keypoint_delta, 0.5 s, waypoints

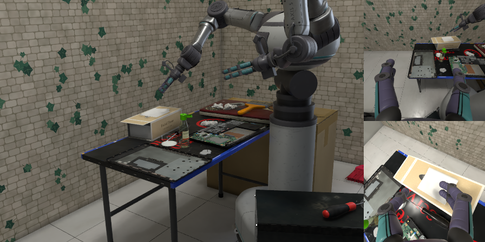R -86 276 1405, -67 73 -16, -7 16 99, 45, tips 0 -29 97, 8 28 97, -8 28 97. L 137 150 944, -73 38 56, 64 9 77, 83, tips 0 50 96, 8 -49 97, -8 -49 97. Camera 448, -1 28 96, 100 4 0

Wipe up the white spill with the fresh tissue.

R465504458538555580601533580t500500500i500500500m500500500
